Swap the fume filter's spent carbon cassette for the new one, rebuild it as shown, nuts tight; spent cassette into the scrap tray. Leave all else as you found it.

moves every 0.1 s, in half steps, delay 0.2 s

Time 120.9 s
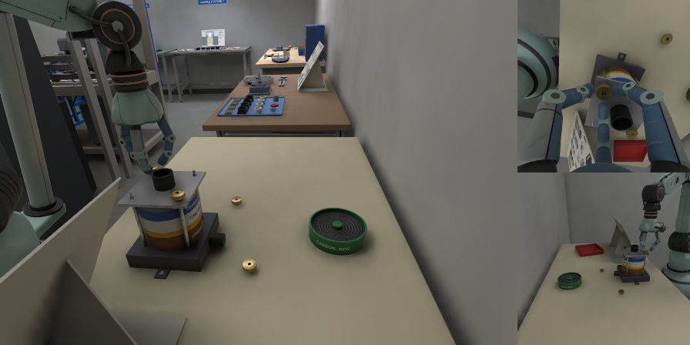C528 R440564384500600500583500444030t500477647i520512646m480511646e365474351

R500504500500610500500t500505500i496497500m504498500
R500504500500572500500
R501504498500524500500t500505500i496497500
R501504498500492500500t500501500i499500500m500499500
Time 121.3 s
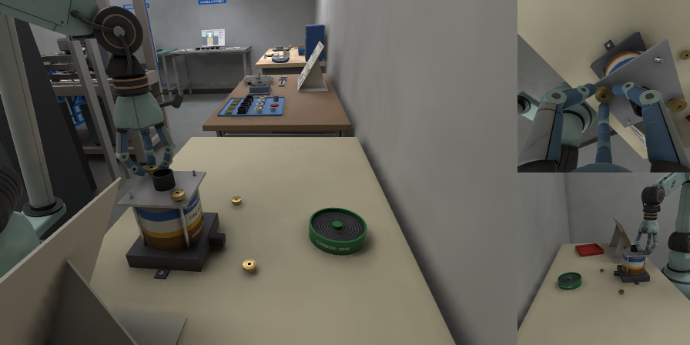C528 R440566384500600501522501402024t500480647i518510647m482511646e366474352

R500502500500470500500t500509495i489494494m511493494
R500500500500436500500t500518490i479488487m521488487
R500500500500402500500t500523487i474484481m527485481
R501500498500384500500
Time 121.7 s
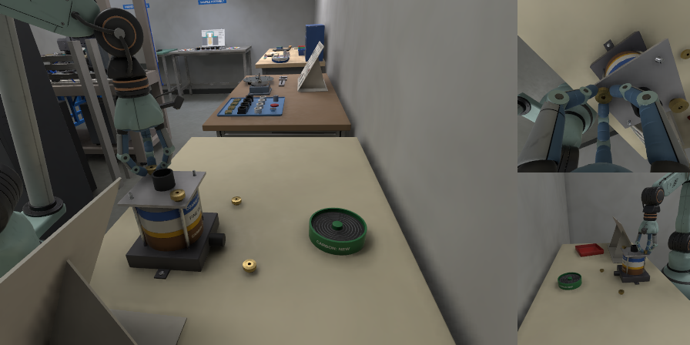C528 R440566384500600500543500410020t500482646i515509646m484509646e366474352

R501498498500382500500m526486482
R501498498502384501500i476485483m526487483
R501498498502384501500
R501498498500382500500
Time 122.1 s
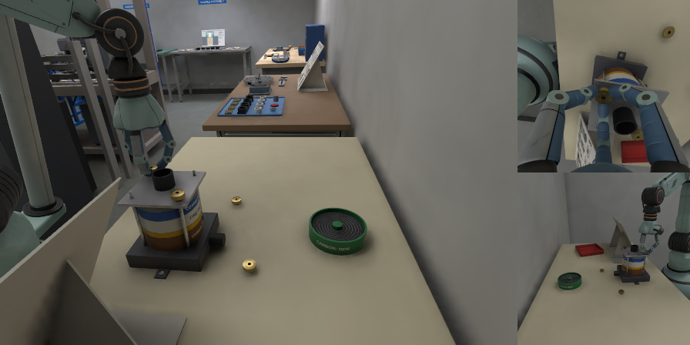C528 R440566384500600500597500474019t500482646i515509645m485508645e366474352

R501498498500382500500
R501498498500382500500
R501498498502384501500
R501498498502384501500
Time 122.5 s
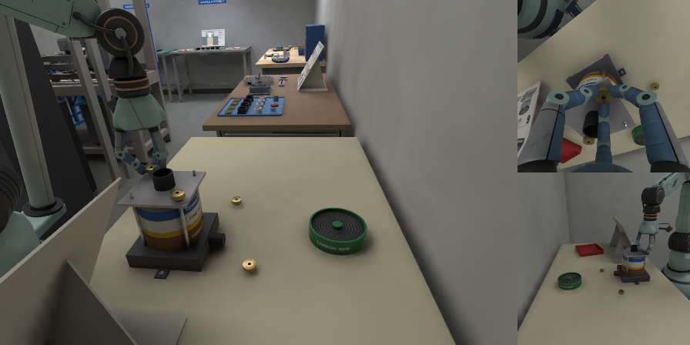C528 R440566384500600500581500558019t500482646i515509645m485509645e366474352

R501498498500384500500
R500498500501382498500
R500498500502384501500
R501498498500384500500
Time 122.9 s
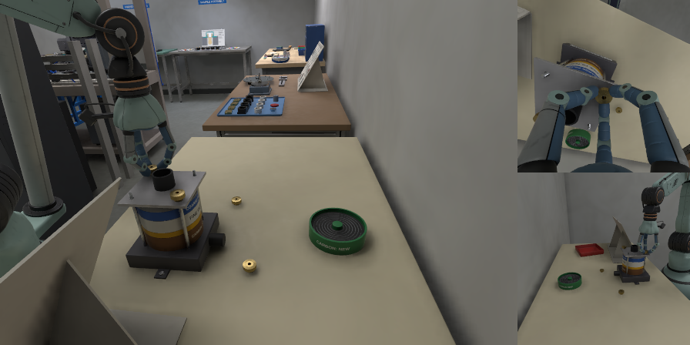C528 R440566384500600500507500600019t500483646i515509645m485509645e366474352

R501498498500382500500
R500498500500382500500i475484482m525485483
R500498500502384501500
R500498500502384501500
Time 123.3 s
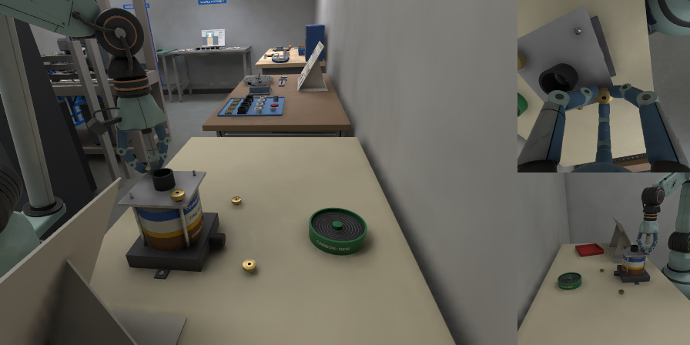C528 R440566384500600499429500570019t500483645i515509645m485509645e366474352

R500498500500390500500
R500498500501432498500
R501498498500476500500
R501498498500496500500
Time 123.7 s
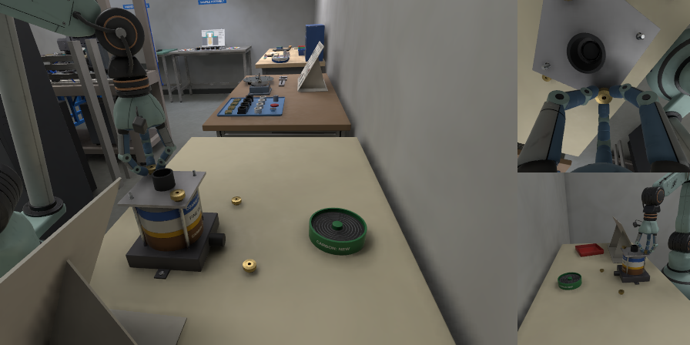C528 R440566384500600500400500505019t500483645i515509645m485509645e366474352

hold
hold
R500496500t500516492i481487488m520489488
R499494502500508500500t500505498i493495497m507496497
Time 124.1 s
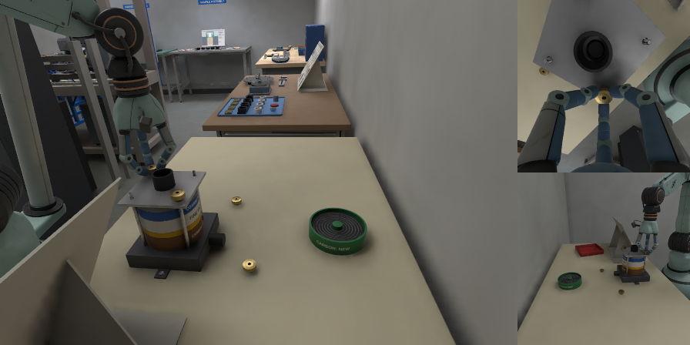C528 R440566384500600500400500503019t500483645i515509645m485509645e366474352

R499496502500550500500t500499500i501500500m499500500
R500496500500594500500t500497500i502502500m497501500
R500498500500616500500i501502499
R500498500498620499500
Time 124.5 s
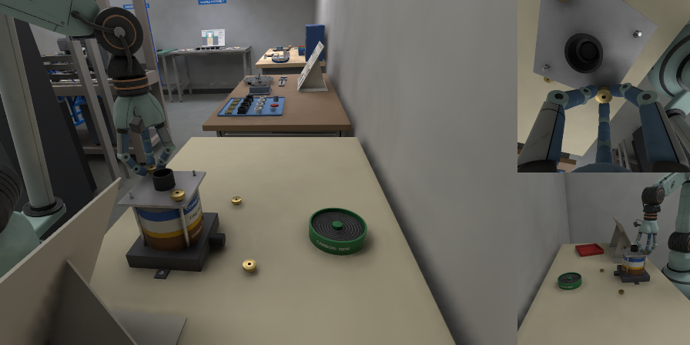C528 R440565384500600500408500538024t500480646i518510646m483510646e366474352

R500500500497622501500
R500500500499620502500
R500502500500618500500
R500500500500620500500t500499500i501500500m499501500
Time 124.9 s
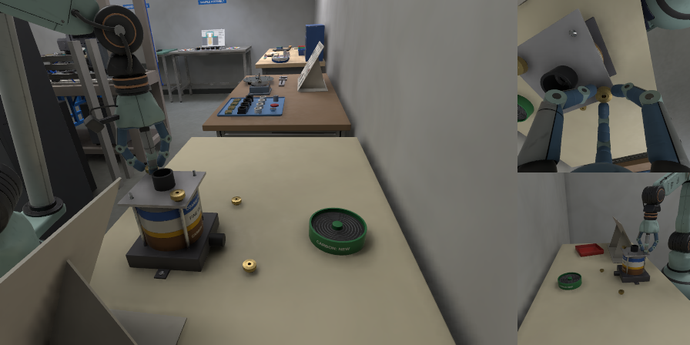C528 R440565384500600500472500596026t500479646i518511645m482510646e366474352

R500494500500620500500
R500488500498620499500t500498501i502501501
R500490500498620499500m499501501
R500496500500620500500
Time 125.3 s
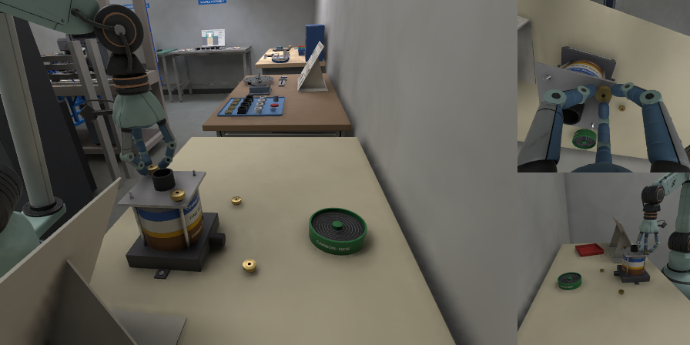C528 R440564384500600500557500582028t500478646i519511646m481511646e365474352

R500500500500620500500t500499500
R500500500500620500500
R500500500500618500500
R500502500498620499500
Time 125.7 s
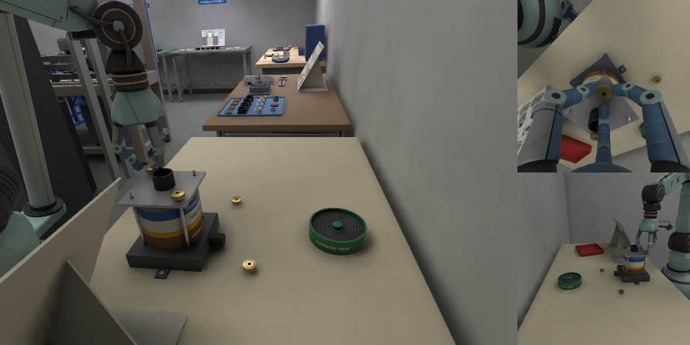C528 R440564384500600500600500507030t500477647i520512646m480512647e365474352

R500506500498620499500
R500512500500618500500
R500510500500620500500
R500504500500612500500t500505500i497498500m504497500
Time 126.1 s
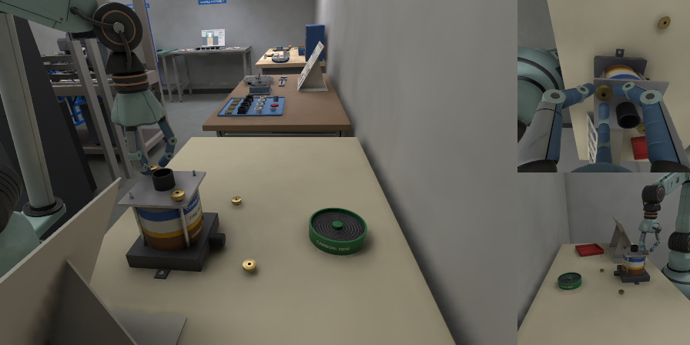C528 R440565384500600500568500426030t500477647i520512646m480512647e366474352

R500502500498568499500
R501504498t500505500i496498500m504497500
R501502498500492500500t500501500i500499500m501499500
R501502498502472501500t500507496i492495496m509495495
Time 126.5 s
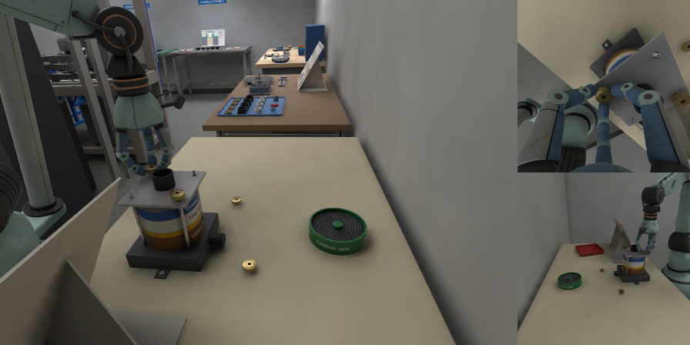C528 R440566384500600500521500402024t500480647i517510646m483510647e366474352

R500502500500434500500t500514493i484491491m518490490
R500500500500400500500t500519490i479488486m524487485
R500498500502384501500t500517491i482489488m521489487
R501500498502382501500t500519490i480487487m524488485
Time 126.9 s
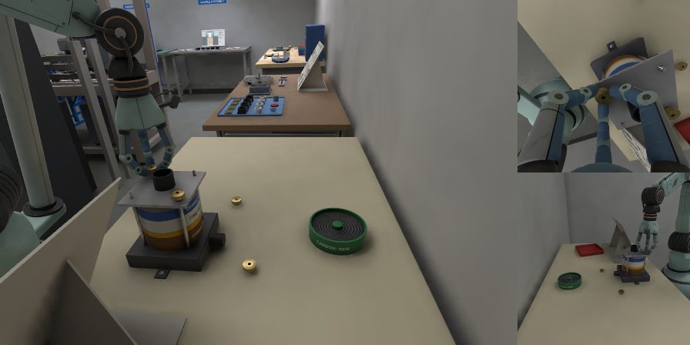C528 R440566384500600500563500422019t500482646i515509645m484508646e366474352

R501498498501378498500t500521489i477486485m526486483
R500498500501380498500t500522488i476485484m527486482
R500498500500382500500i476486483
R501498498500382500500
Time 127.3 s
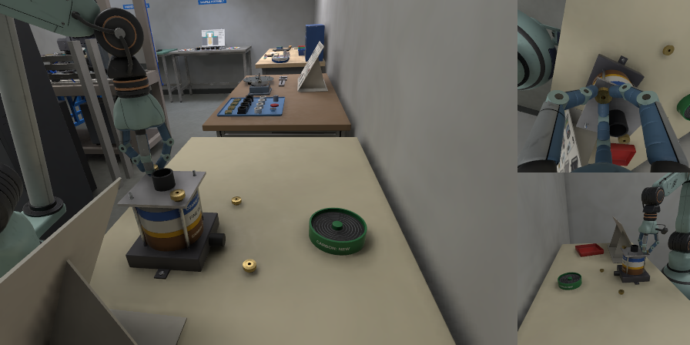C528 R440566384500600500600500499019t500482646i515509645m485508646e366474352

R501498498502380501500
R501498498502378501500
R501498498500382500500
R500498500500382500500
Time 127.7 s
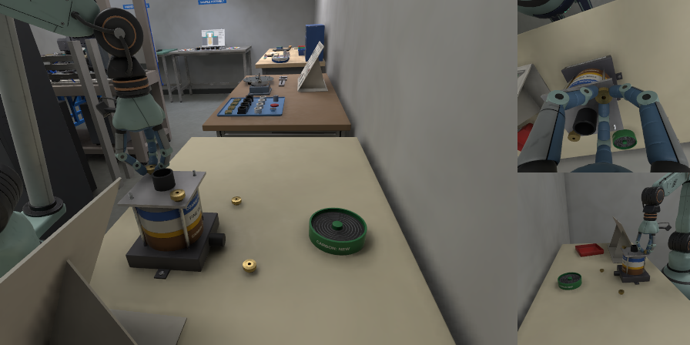C528 R440566384500600501563500578019t500483646i515509645m485509646e366474352

R500498500500380500500
R501496498500380500500
R501494498500380500500
R500492500500382500500
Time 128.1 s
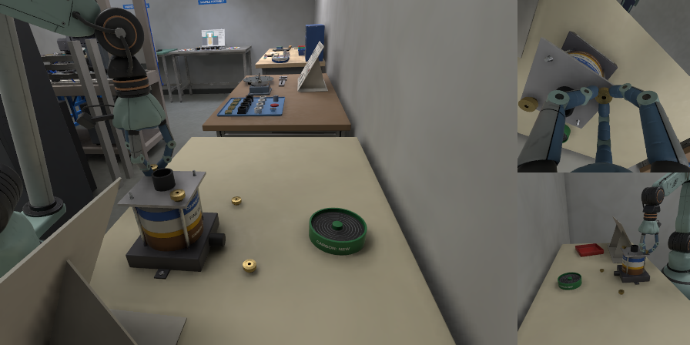C528 R440566384500600500480500598019t500483646i515509645m485509646e366474352

R500492500500382500500
R501494498502388501500
R500500500502430501500
R500500500500474500500
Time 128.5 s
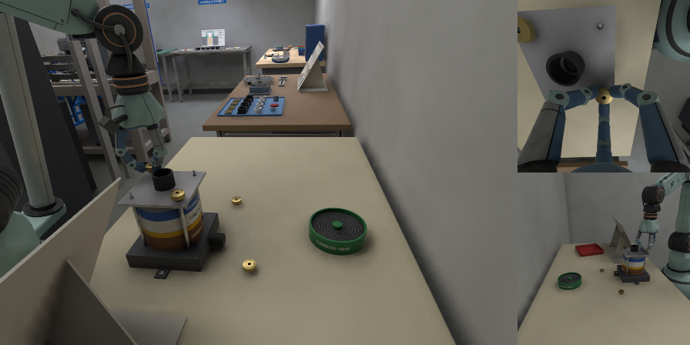C528 R441565384500600500412500548019t500483646i515509645m485509646e366474352

Rt500518490i478486486m523485484
Rt500514493i483489490m518488489
hold
hold
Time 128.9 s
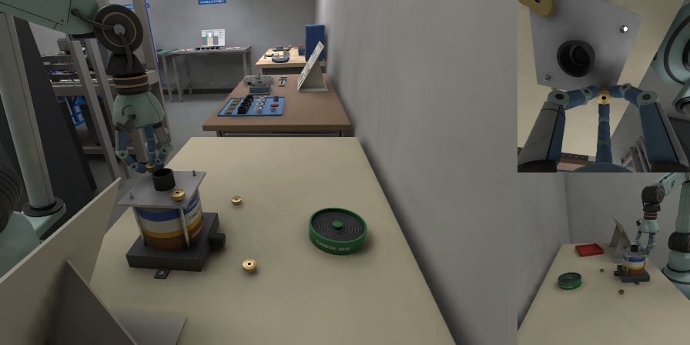C528 R440565384500600500407500537019t500483646i515509645m485509646e366474352

R500502500
hold
hold
hold
R500476500500514500500t500513494i486492492m516491491
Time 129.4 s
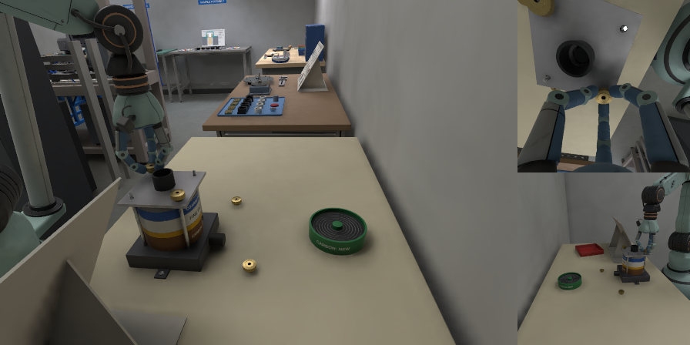C528 R440565384500600500407500537019t500482646i515509645m485509646e366474352

R505454503500534500500t500511495i488493494m514492492
R519452522500564500500t500510496i490494495m512493494
R536464543500590500500
R555484562500602500500t500510495i488493494m512492493
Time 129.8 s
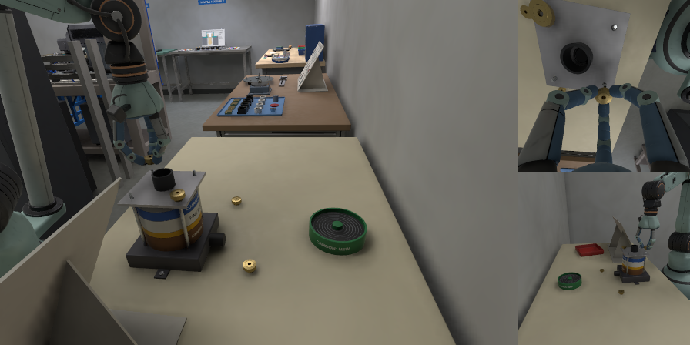C528 R442558386500600500420500560020t500482646i516509646m485509646e366474351

R565504576500604500500t500511495m513491493
R569526581500606500500m513492492
R567546577500604500500m513492493
R554568564500604500500
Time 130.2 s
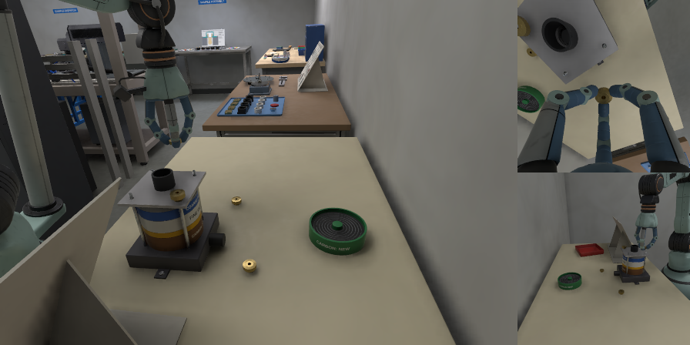C528 R455558401500600500485500599020t500482646i516509645m485509646e383475359

R542588549499606497500
R527600532499606497500
R516604520501606498500t500510495i489493494m512492493
R507606507501606498500
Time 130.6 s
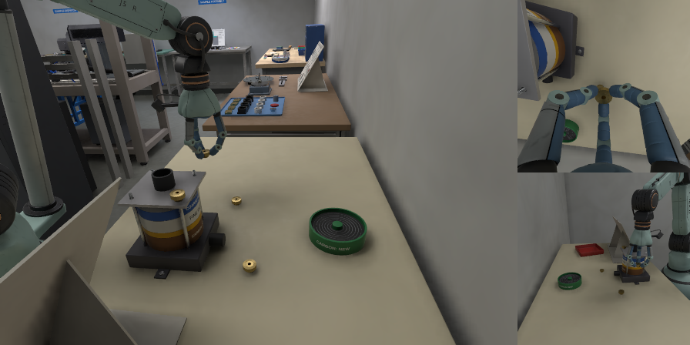C528 R465575412499600499559501581020t500482646i516509645m485509646e399479369

R502602501501604498500
R501590498499600497500
R499574497499588497500
R498550499501554498500
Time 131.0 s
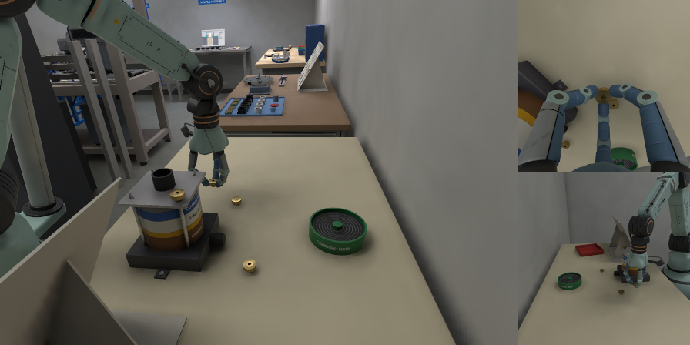C528 R466597414499600500599501517020t500482646i516509645m485509646e408484374

R498528499501520498500t500508497i492495496m509495496
R498512499t500503499i497498499m503498499
Rt500499500i501501500m499500500
Rt500497500i502501500m498501500
